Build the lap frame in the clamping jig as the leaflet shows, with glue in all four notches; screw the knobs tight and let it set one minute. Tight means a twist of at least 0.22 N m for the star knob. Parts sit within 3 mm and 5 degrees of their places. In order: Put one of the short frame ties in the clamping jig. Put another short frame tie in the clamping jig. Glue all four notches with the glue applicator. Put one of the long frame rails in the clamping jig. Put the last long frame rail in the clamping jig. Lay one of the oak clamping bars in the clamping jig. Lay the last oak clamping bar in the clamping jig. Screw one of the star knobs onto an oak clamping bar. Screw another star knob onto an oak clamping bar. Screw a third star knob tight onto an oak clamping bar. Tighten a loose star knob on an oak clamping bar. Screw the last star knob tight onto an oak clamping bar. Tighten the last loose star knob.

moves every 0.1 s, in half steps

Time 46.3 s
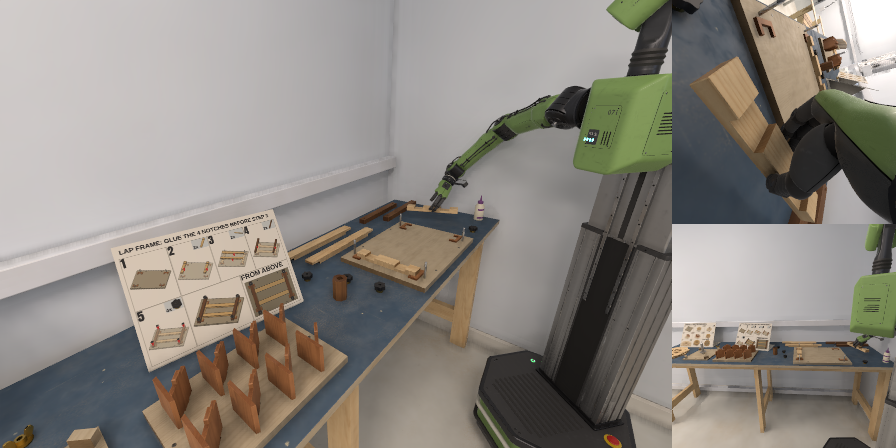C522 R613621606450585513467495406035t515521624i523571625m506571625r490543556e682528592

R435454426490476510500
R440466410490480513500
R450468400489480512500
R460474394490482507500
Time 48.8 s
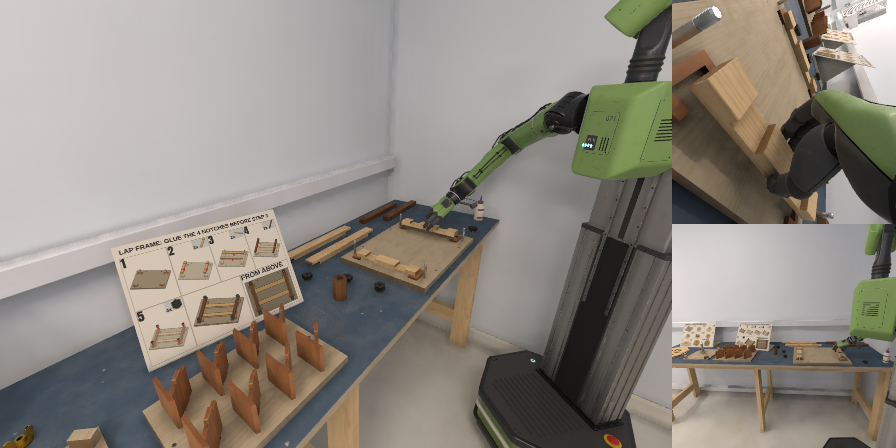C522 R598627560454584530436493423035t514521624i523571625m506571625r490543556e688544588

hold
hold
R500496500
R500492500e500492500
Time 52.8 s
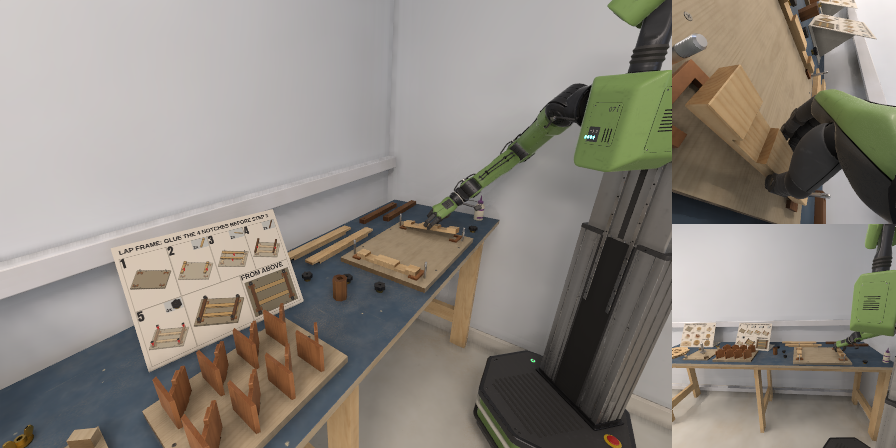C522 R600626560462582542423497436035t516520625i523570625m506571625r490543556e695551581

hold
hold
R500494500
R499484502e500488497
R500474500e501478496
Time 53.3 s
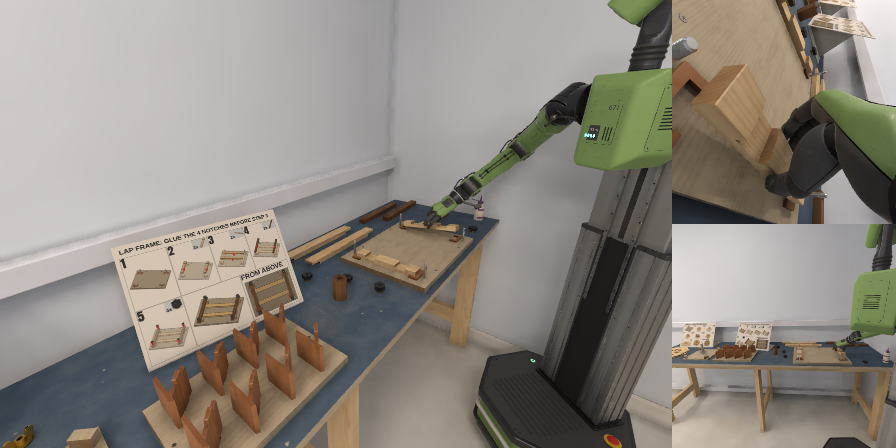C522 R600624560462583542423497437035t516520625i523570625m506571625r490543556e695550582

R500472500e504478495
R501484498t501522494
hold
Rt498522494m500489496
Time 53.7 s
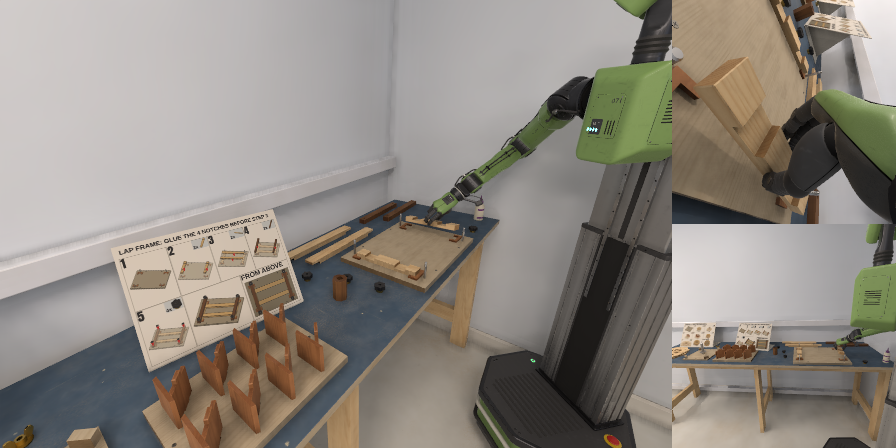C522 R600622560463583542422497437035t519521625i523571625m506570625r490543556e695546581

hold
Rt497522494
R500496497
R504484498507498498500
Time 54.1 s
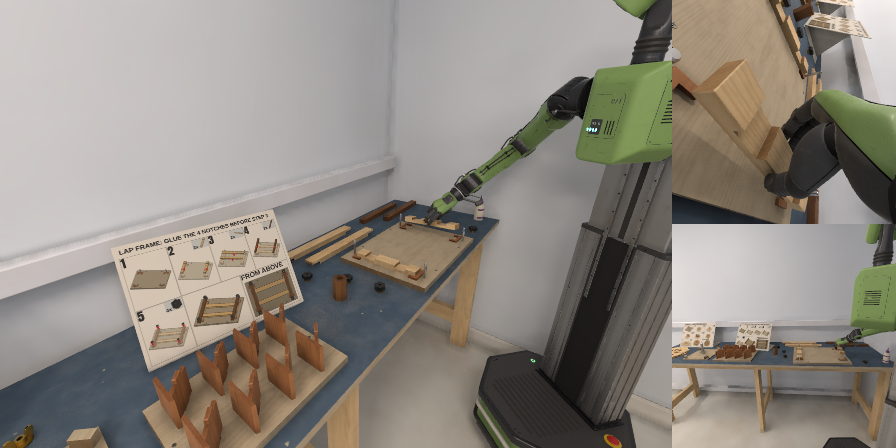C522 R600621560463582543422497437035t517521624i523571625m506571625r490543556e695546581

R506472499515496494500
R505480504522496494500
R502498504526498495500
R498520503524498498500t498521494i500491498
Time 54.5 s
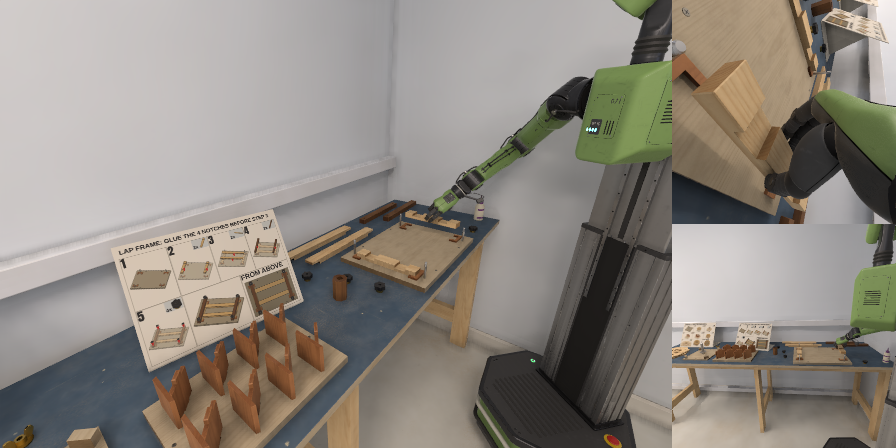C522 R601618561465577553424509436035t517521624i523571625m506571625r490543556e694546582

R496534499516496499500
R496528499507498500500
R497512498
hold
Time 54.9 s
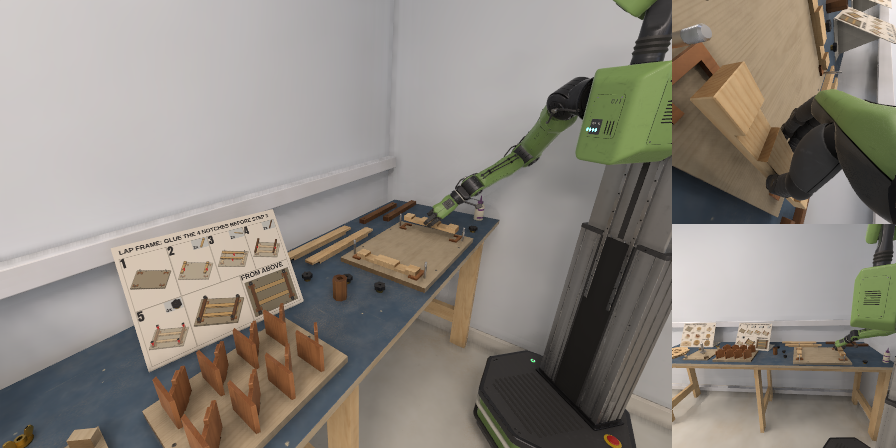C522 R600623561464573558425514436035t515521624i523570625m506571625r490543556e697554575

hold
hold
R500506500e499506502
R500518500e499516502
R500524500e499524502
